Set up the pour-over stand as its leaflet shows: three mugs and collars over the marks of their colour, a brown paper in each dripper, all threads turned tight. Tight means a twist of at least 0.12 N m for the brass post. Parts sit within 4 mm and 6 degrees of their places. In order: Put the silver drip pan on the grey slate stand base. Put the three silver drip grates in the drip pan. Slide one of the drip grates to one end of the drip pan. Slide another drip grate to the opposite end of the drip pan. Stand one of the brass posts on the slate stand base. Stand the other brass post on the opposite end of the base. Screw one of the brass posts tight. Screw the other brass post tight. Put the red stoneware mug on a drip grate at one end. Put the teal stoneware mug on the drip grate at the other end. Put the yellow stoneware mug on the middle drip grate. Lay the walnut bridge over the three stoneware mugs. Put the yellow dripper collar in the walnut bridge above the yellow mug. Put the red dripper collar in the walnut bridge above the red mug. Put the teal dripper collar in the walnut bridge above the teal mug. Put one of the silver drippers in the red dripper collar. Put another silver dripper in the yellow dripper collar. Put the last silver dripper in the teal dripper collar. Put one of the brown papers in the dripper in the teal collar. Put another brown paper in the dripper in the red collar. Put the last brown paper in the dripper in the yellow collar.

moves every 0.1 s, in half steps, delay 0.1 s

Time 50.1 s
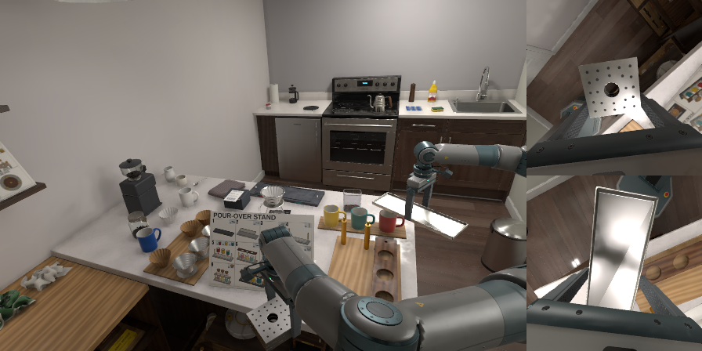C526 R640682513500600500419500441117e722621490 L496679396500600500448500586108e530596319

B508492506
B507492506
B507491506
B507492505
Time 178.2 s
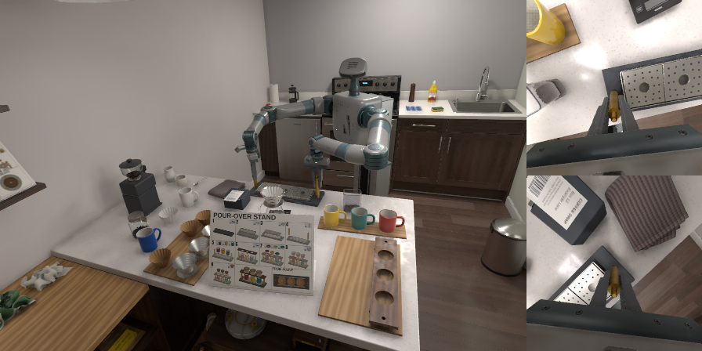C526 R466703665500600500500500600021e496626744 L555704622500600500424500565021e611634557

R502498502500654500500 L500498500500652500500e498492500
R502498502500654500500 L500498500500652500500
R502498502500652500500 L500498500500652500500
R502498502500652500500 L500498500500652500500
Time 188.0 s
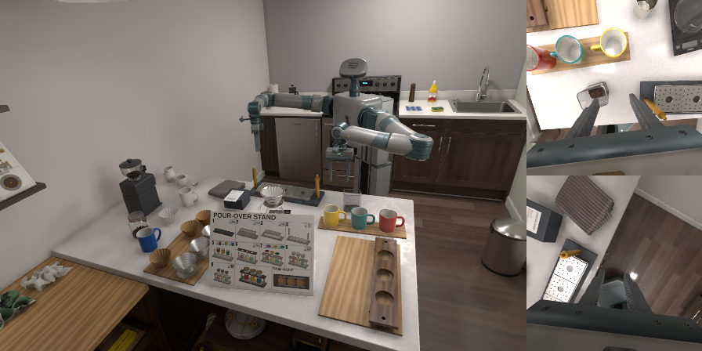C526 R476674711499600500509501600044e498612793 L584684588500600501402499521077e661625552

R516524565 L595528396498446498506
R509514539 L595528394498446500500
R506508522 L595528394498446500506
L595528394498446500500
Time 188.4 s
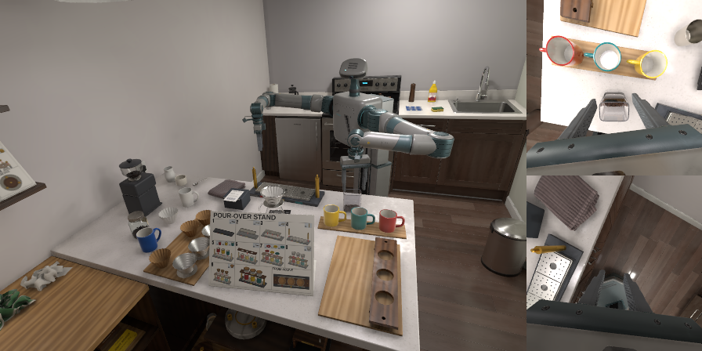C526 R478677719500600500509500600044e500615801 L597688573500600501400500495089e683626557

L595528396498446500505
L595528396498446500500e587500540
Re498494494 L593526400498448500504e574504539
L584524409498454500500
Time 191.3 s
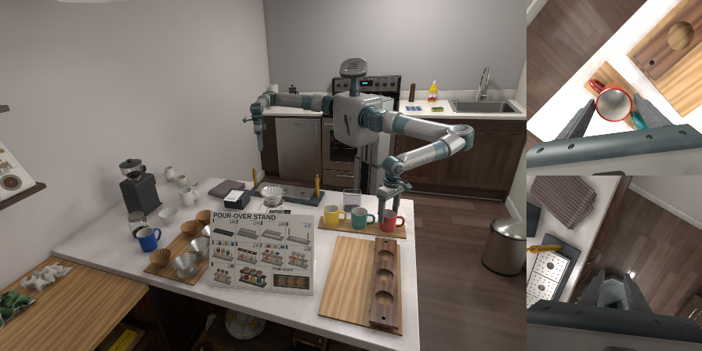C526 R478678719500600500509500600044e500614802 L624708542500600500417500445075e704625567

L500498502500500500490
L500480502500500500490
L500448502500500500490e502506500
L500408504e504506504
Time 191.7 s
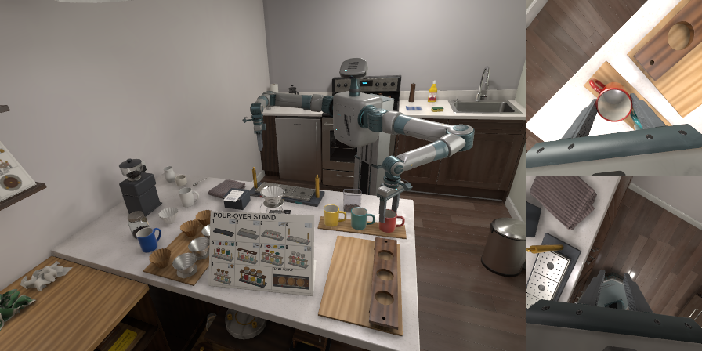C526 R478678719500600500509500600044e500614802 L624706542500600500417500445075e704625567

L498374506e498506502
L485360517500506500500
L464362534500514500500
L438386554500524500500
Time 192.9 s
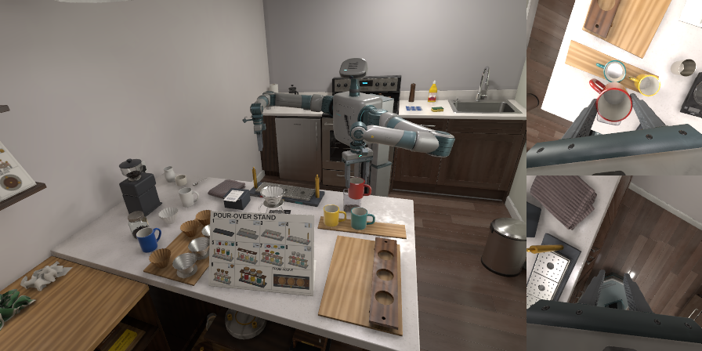C526 R478678719500600500509500600044e500614802 L586675573501600500401501489075e669624553

L381494602502544500500e341488481
L381498602500544502500
L381498602500542502500
L383502600500542502500
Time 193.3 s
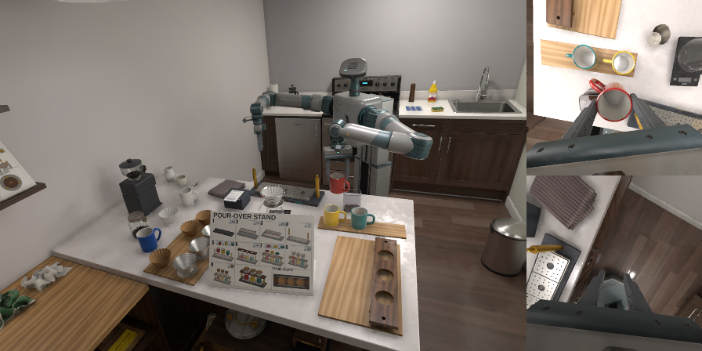C526 R478678719500600500509500600044e500614802 L567675588501600500401501513075e644623551

L383504600500542502500
L383508600500544502500e342500527
L383512600500544500500e341502537
L383514600500544500500e347500546
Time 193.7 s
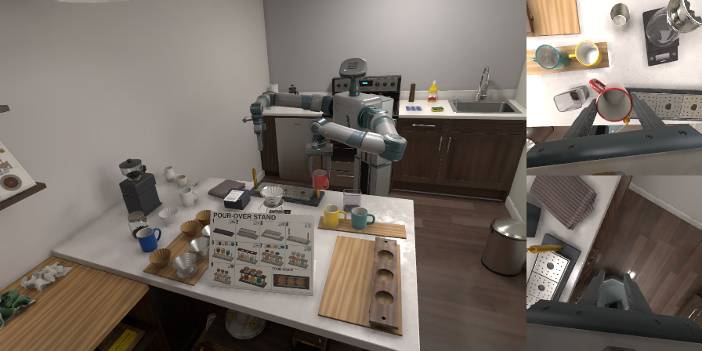C526 R478678719500600500509500600044e500614802 L550676602501600500406501533075e619623554

L383516600500542502500
L383518600500542502500
L385520598500542502500
L385522598500542502500
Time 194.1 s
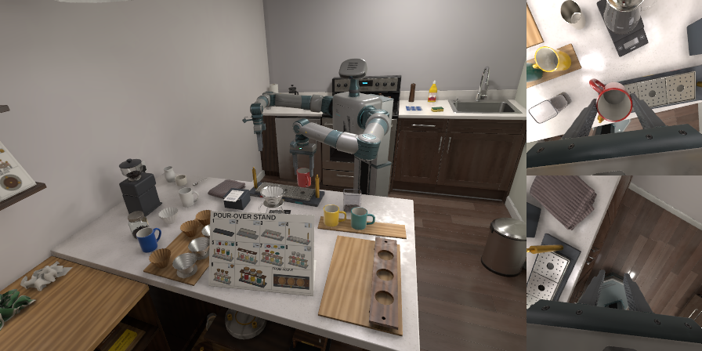C526 R477678720500600500509500600044e500614802 L529680619501600500417501556075e596624564

L385524596500542502500
L385526596500542502500e380514588
L385528596500542502500e385512594
L385530596502542502500e391514601
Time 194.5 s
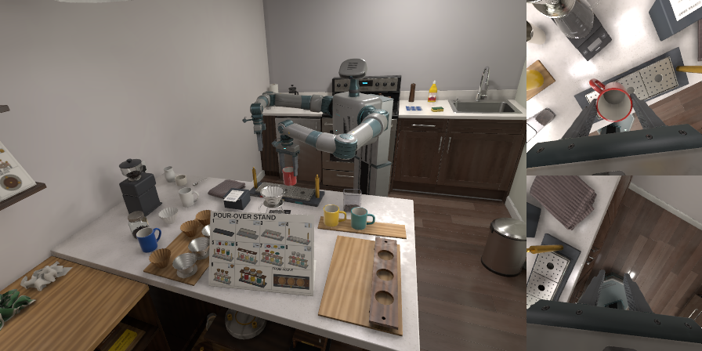C526 R477678720500600500509500600044e500614802 L513684633501600500430501572075e576626577

L385530596502542502500e397512605
L387528595500542502500
L390528591500540504500
L405528578500534504500
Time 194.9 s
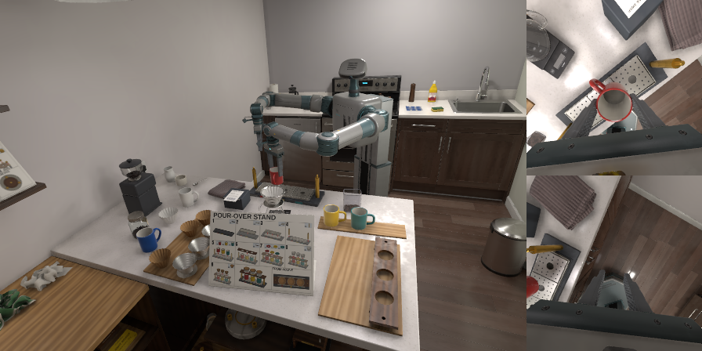C526 R477678720500600500509500600044e500614802 L495689648502600500449501586075e561627594

L430530557500526504500
L458528533500516502500
L481524515
L494516502
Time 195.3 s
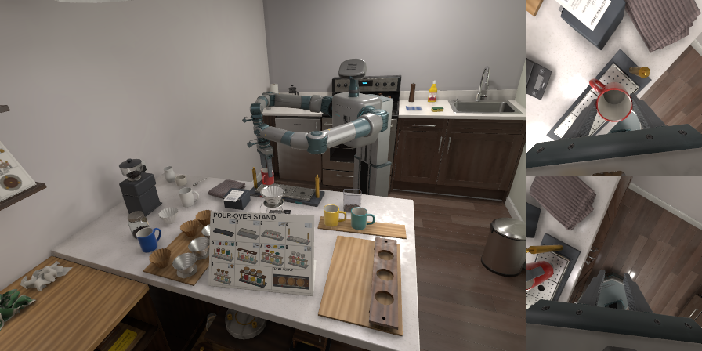C526 R477678720500600500509500600044e500614802 L486694656501600500459500591075e554630605

hold
hold
hold
hold
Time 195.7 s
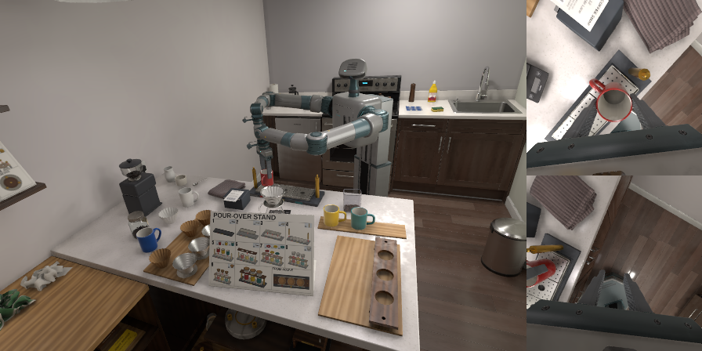C526 R477678720500600500509500600044e500614802 L485696656501600500459500591075e554631605

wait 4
L506496496
hold
hold
hold
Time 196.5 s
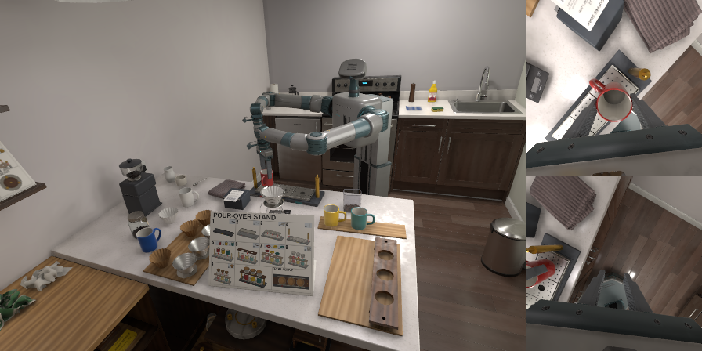C526 R477678720500600500509500600044e500614802 L485696655501600500459500591075e554631605

hold
L502508498
L500520496
L500526496
L502524496
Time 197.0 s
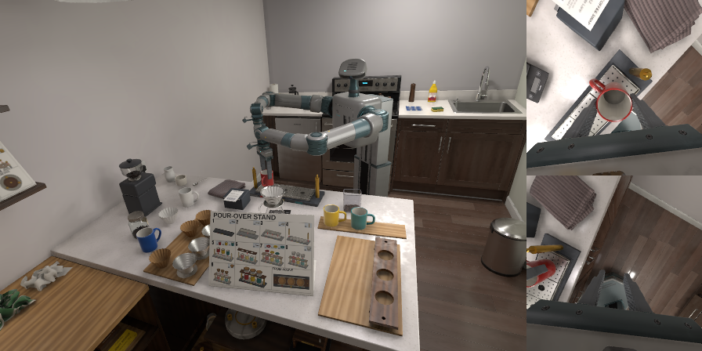C526 R477678720500600500509500600044e500614802 L485698655501600500459500591075e554633605

L502516498
L504510498
hold
hold
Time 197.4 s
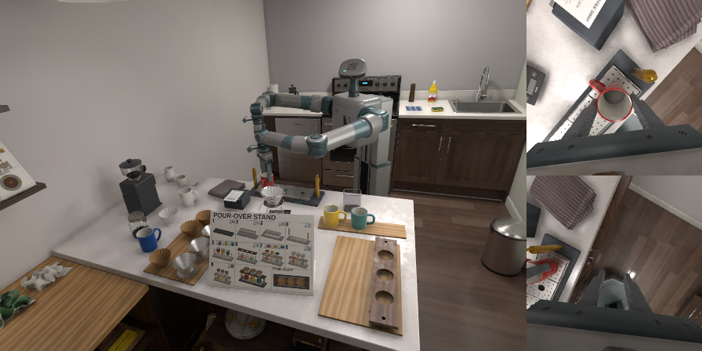C526 R477678720500600500509500600044e500614802 L485701655501600500459500591075e554634605

L502498500
hold
hold
hold
L502500498500500502519
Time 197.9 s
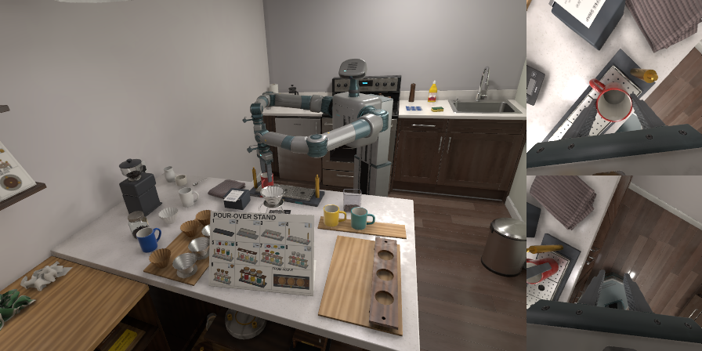C526 R477678720500600500509500600044e500614802 L485701655501600500459500591075e554634605

hold
L504498498
hold
L504480498
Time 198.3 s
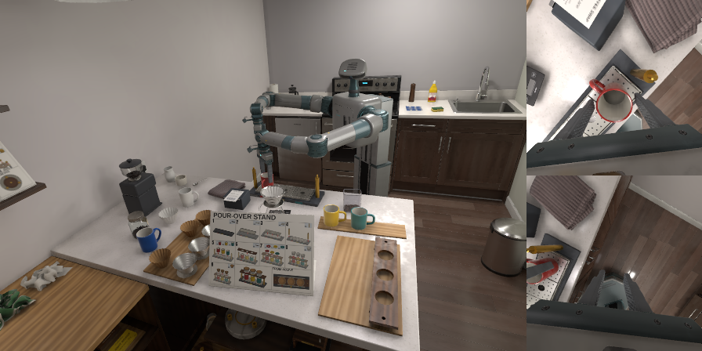C526 R477678720500600500509500600044e500614802 L485701655500600500459500591094e554634605

L504450498
L517428487500492500500e505460488
L540426465500478500500e523456459
L564438442500464498500
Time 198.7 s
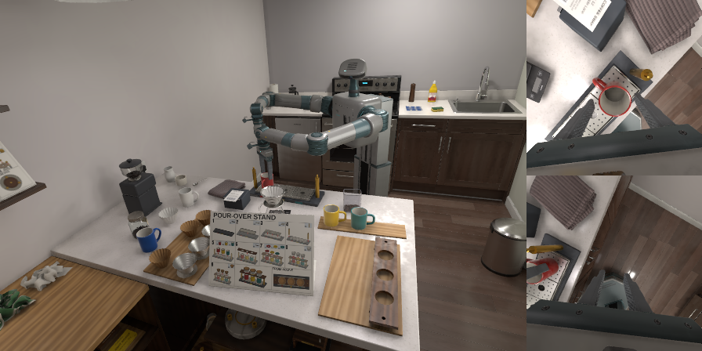C526 R477678720500600500509500600044e500614802 L488692652500600500454500589094e555629602

L577454429502454500500
L583462423502450498500
L584466421500448498500
L585468422500448498500
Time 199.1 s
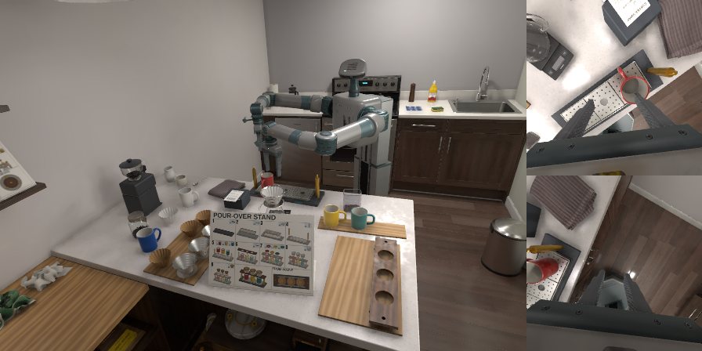C526 R478678720500600500509500600044e500614802 L499686642500600500434500575094e565626589

L585470424500448498500
L585470424500448498500
L585470422500448498500
L585472422500450498503e583486433
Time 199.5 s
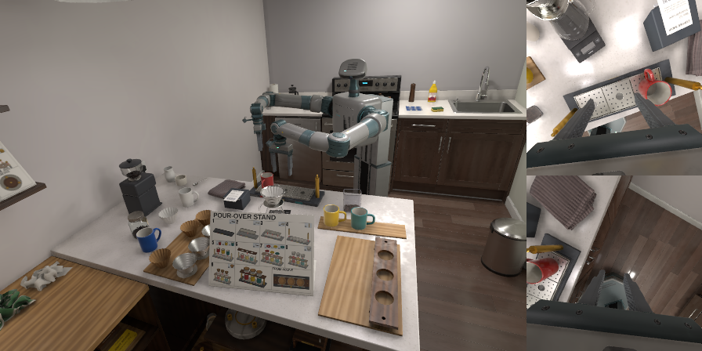C526 R478678720500600500509500600044e500614802 L513681628500600500414500551095e577625576

L584474421500450498500
L583478423500450498500
L583482423500448498500
L585486424500448498500
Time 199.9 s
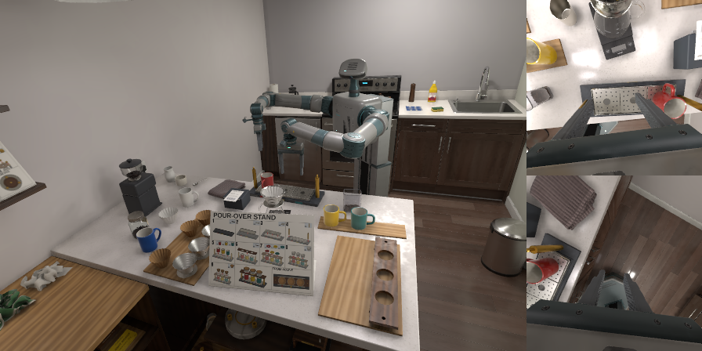C526 R478678720500600500509500600044e500614802 L524678617500600500404500529097e592623566

L585488424500448500500
L585492424500448500500
L583498423500450498500e595498460
L583502423500450498500
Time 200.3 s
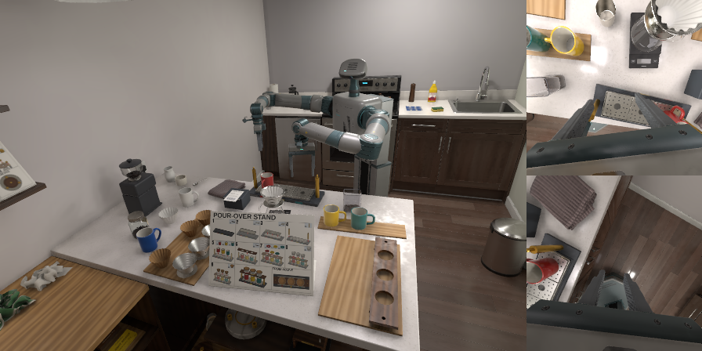C526 R478678720500600500509500600044e500614802 L539677603500600501400500497097e608623558

L583506423500450498500
L585510424498448498500
L585514424498448498500
L583516423498448498503
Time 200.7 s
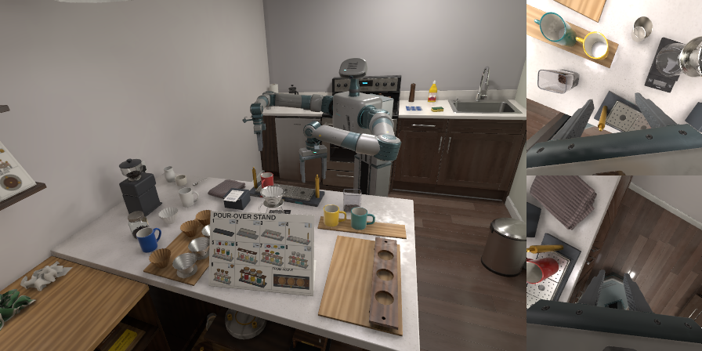C526 R478678720500600500509500600044e500614802 L552679591500600500405500469097e624624553

L583520425500450500500
L583524425500450500500
L583528425500450500500
L583530425500448500500
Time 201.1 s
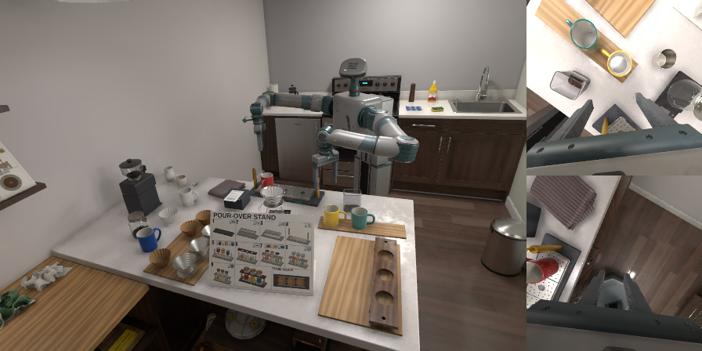C526 R478678720500600500509500600044e500614802 L563682580500600500415500447100e642626551

L583534425500448500500
L583534423498448498500
L583534423498448498500
L583534425498450498500
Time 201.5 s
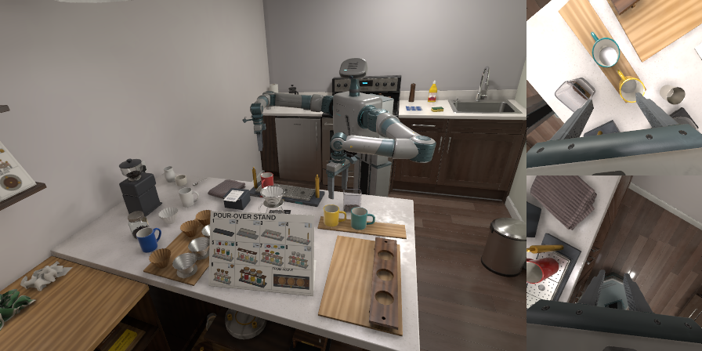C526 R478678719500600500509500600044e500614802 L577689567500600500436500423100e659627551

L583536425500450500500
L581534429500452500500
L573530435500456500500
L560524448498464500500
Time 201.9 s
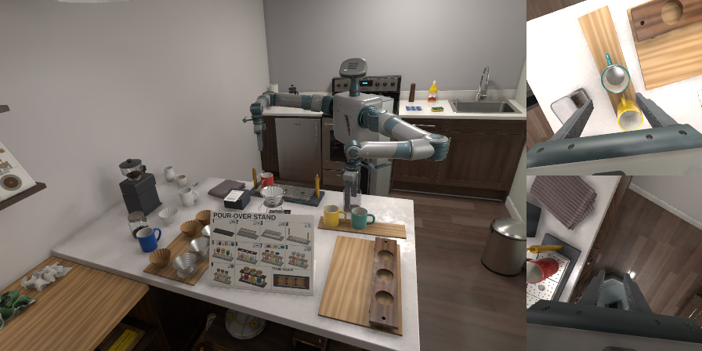C526 R478678719500600500509500600044e500614802 L589694555500600501458501409100e673627554

L543516463498474500500
L528510478498482500500
hold
L508500495
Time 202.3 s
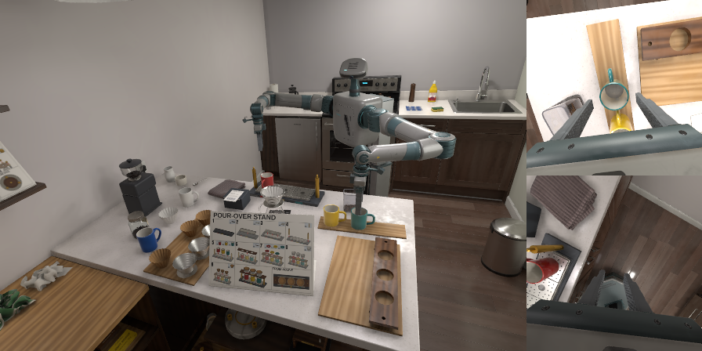C526 R478678719500600500509500600044e500614802 L594696551500600500467500406100e679627555

L506498498500498500500
L506498498500498500500
L504498500
hold
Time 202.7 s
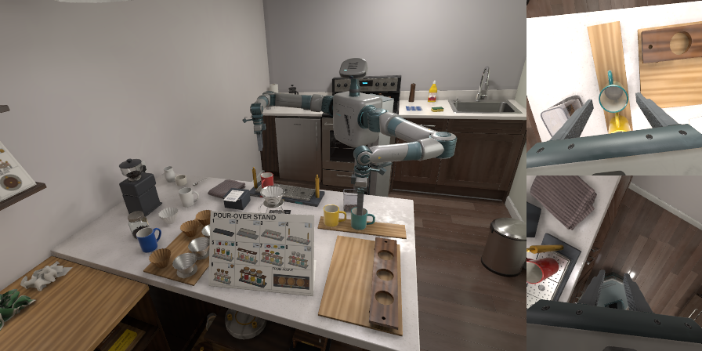C526 R478678719500600500509500600044e500614802 L594697550500600500468501405100e679627556

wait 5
L500498506
L497498508
hold
hold
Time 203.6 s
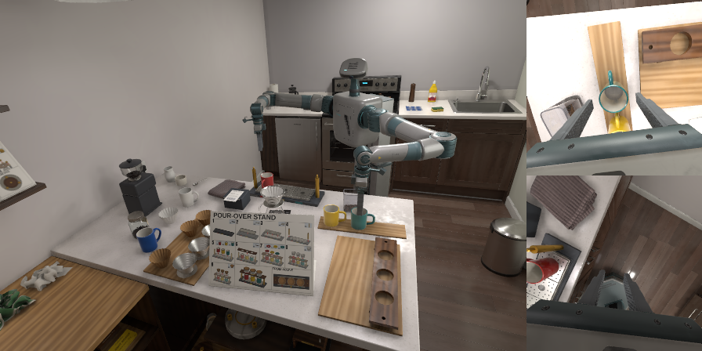C526 R478678719500600500509500600044e500614802 L594697551500600500468500405100e679627556

hold
L502498504
L498508506
L495520510
L495538508
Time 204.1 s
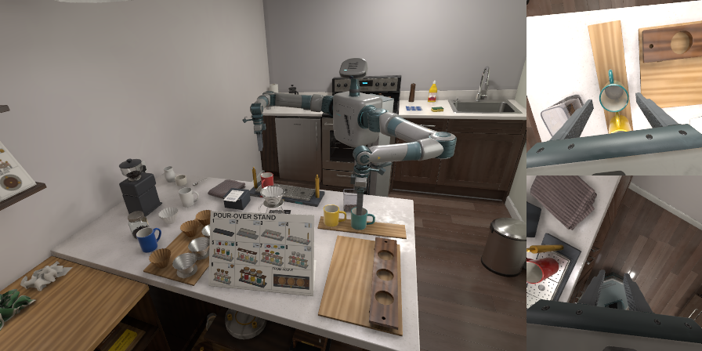C526 R478678719500600500509500600044e500614802 L593698551500600500468500405100e678627555

L498548506
L500548504
L500538504
L502526504
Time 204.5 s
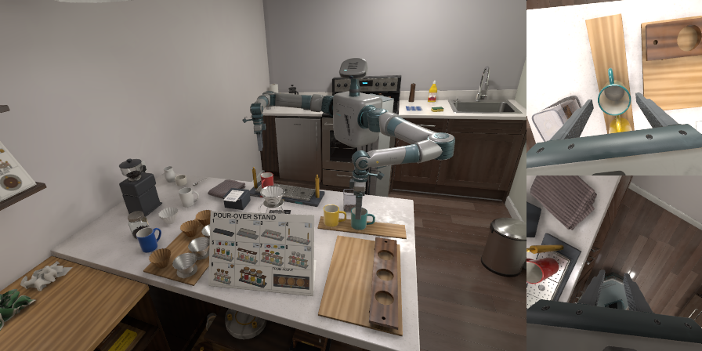C526 R478678719500600500509500600044e500614802 L593705552501600500468501405100e677628555

L500516504
hold
hold
hold
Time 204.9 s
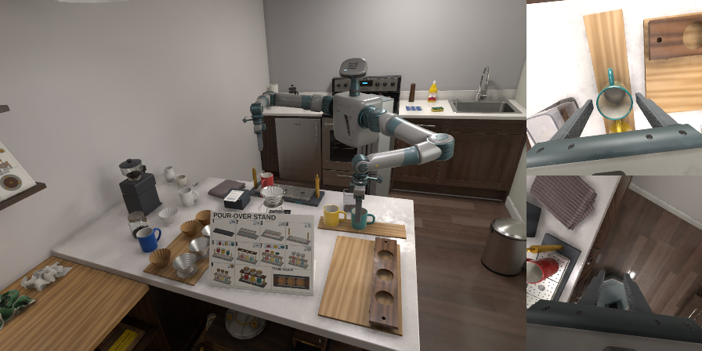C526 R478678719500600500509500600044e500614802 L593708552500600500468501405100e677628555

L502498502500500500460
L502498502500500500460
L502498502500500500460
L502498502500500500460
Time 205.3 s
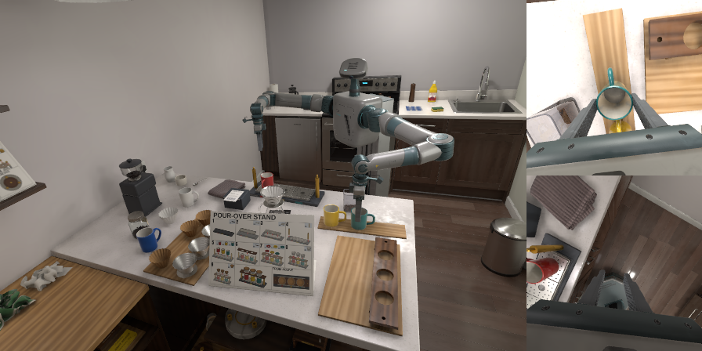C526 R478678719500600500509500600044e500614802 L593708552500600501468501405073e677628555

L502492502498500500490
L502464502498500500490
L502430502498500500490
L500388504
L495364508500502500500
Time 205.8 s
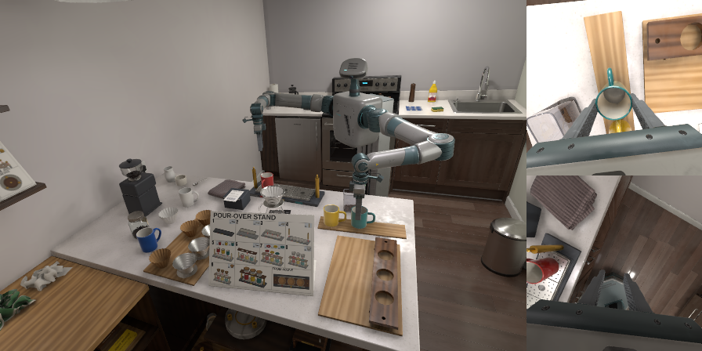C526 R478678719500600500509500600044e500614802 L593702552500600500468500405073e678627555

L481358521500512500500
Re498502494 L462366535500524500500e445484486
L440398552500538500500e423486483
L426430563500546500500e409488480
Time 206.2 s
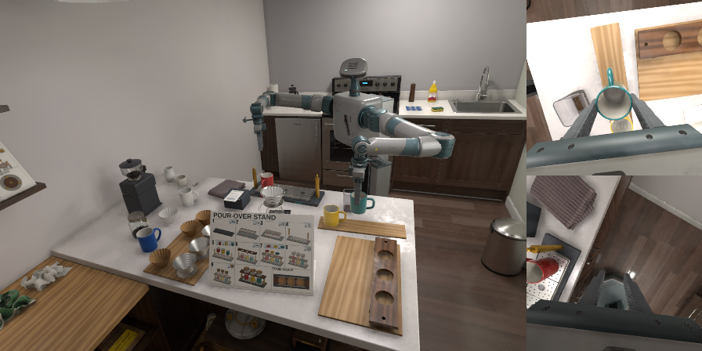C526 R478678719500600500509500600044e500614802 L590681555500600500462500408073e672625554

L419460571500552500500e401488483
L417478573500554500500e397492485
L417486575500554500500
L419488575500554500500
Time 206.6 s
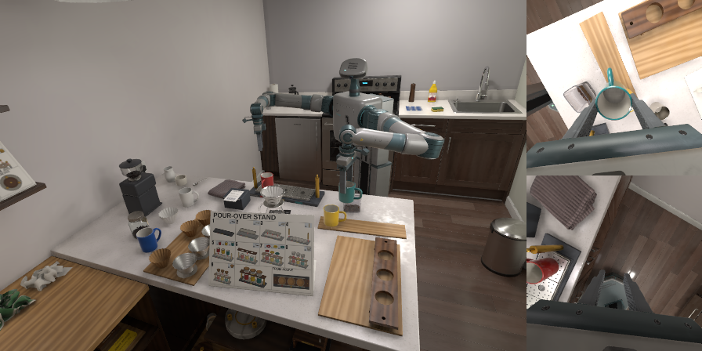C526 R478678719500600500509500600044e500614802 L577675565500600500438500422073e657624551

L417490575500554500500
L419490575500554500500
L419492575500554500500
L421492577500552502500
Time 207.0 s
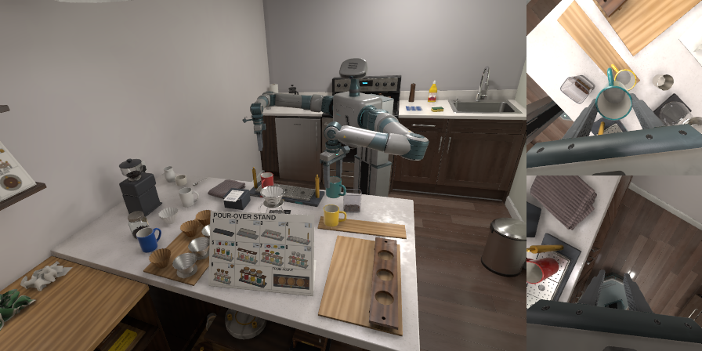C526 R478678719500600500509500600044e500614802 L562674578501600500415501447074e640623551

L422494579500552502500
L426496581500552502500e397494517
L430500583500554500500
L434502586500554500500
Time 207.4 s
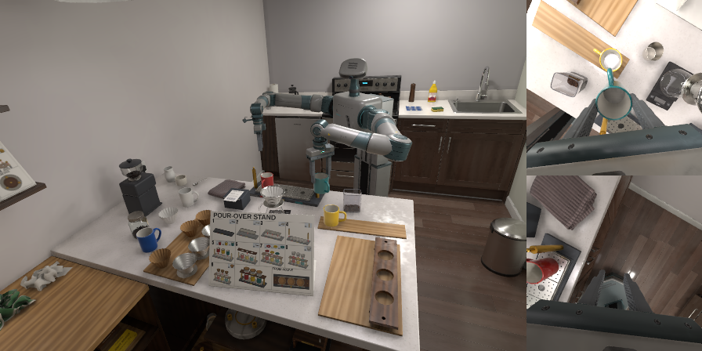C526 R478678719500600500509500600044e500614802 L551674588500600500405500469074e624623553

L440508588500554500500
L446512593500554502500
L455520599502554502500
L465526606502554502500
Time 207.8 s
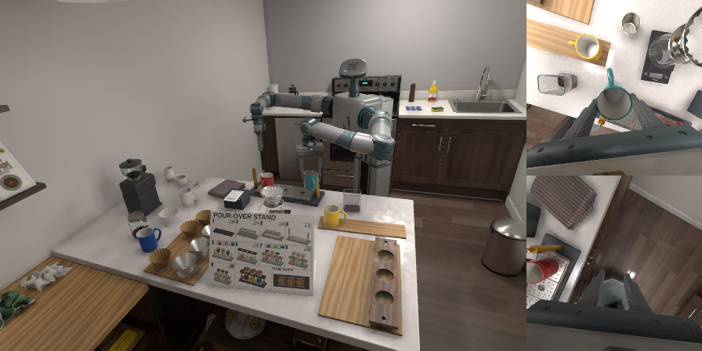C526 R477678720500600500509500600044e500614802 L540676604500600500400500503074e610624557

L474534615502552500500
L482542619500552500500e415518538
L488558615500550500500
L493568604500544500500
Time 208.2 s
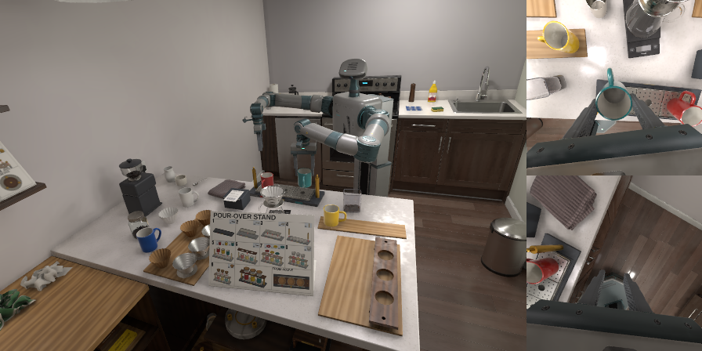C526 R478678720500600500509500600044e500614802 L537682620500600500404500528074e596627563

L497570572500532500500
L501562542
L503544516
L504528504
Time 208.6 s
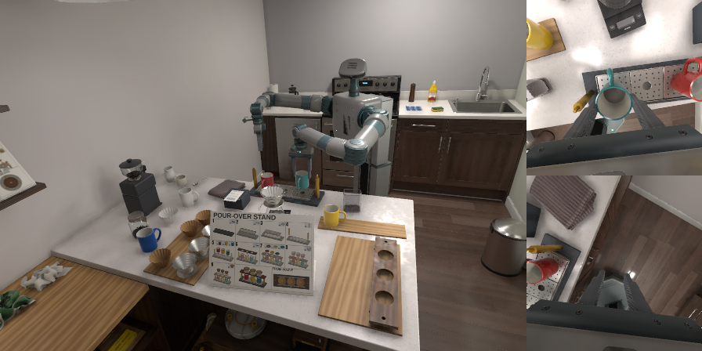C526 R477678720500600500509500600044e500614802 L536693631501600500410501544074e591633567

hold
hold
hold
hold
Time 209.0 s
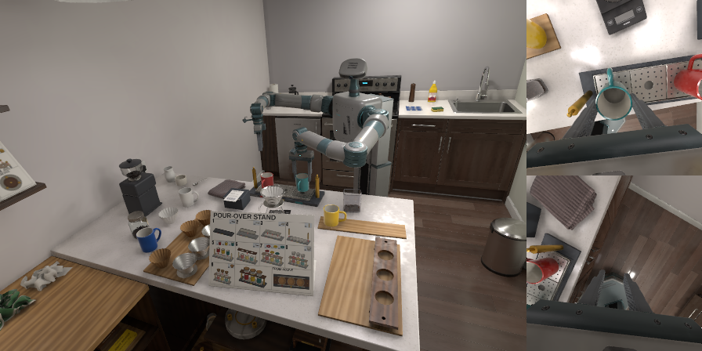C526 R477678720500600500509500600044e500614802 L536695631500600500410500544074e591634567

hold
hold
hold
L504498500
L504498498
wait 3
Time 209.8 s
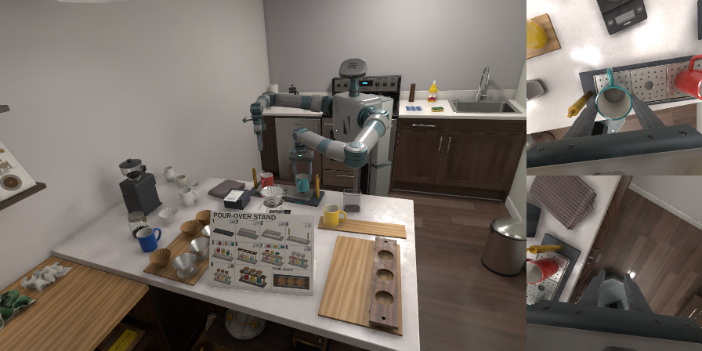C526 R478678720500600500509500600044e500614802 L536696631500600500410500544074e591634567

L502510500
L504522502
L504528502
L504524502
L502516502
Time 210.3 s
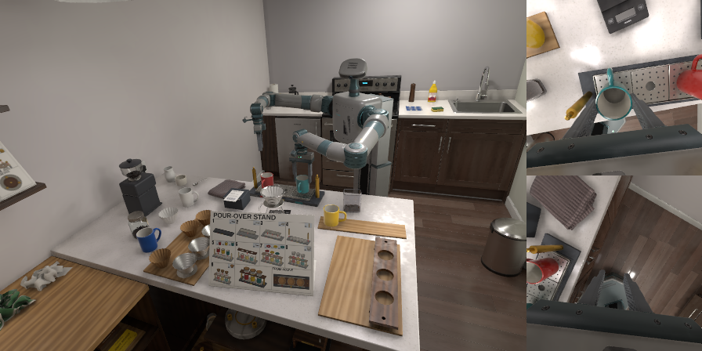C526 R477678720500600500509500600044e500614802 L536699631500600500410501544074e591636567

L502510502
hold
L502502500
hold
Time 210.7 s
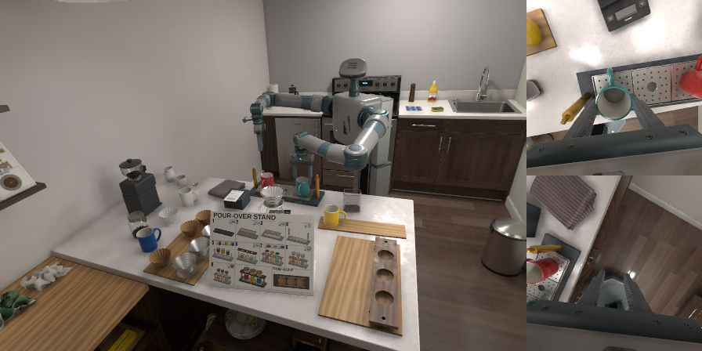C526 R478678720500600500509500600044e500614802 L536701631501600500410501544074e591637567

hold
L502500500500500500520
hold
hold
hold
